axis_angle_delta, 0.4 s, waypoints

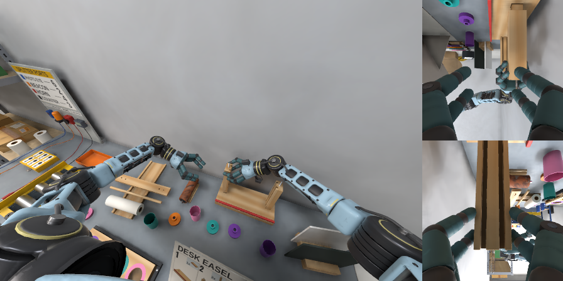R 543 101 211, 0 83 -56, -100 -1 -1, 41, tips 19 -28 130, 19 29 131, -19 29 131, -19 -29 131. L 473 231 237, 1 -91 -42, 100 1 1, 58, tips 18 37 131, 19 -37 131, -19 -37 131, -19 37 131. Base. Head 22 41. Camera 133 33 770, 70 27 -66, 37 -93 0

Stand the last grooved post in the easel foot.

right position: 0.0 -0.1 -1.3; rotation: -0.93 0.36 -0.02 1.0; gripper: 2.6; thumb: 0.0 2.1 -0.7; index: 0.1 -3.5 -1.5; middle: 0.1 -3.5 -1.5; ring: 0.1 3.4 -1.3
left position: 0.0 0.0 0.0; rotation: 0.08 0.96 -0.27 0.4; thumb: 0.0 0.0 0.0; index: 0.0 0.0 0.0; middle: 0.0 0.0 0.0; ring: 0.0 0.0 0.0
base: 0.0 0.0 0.0
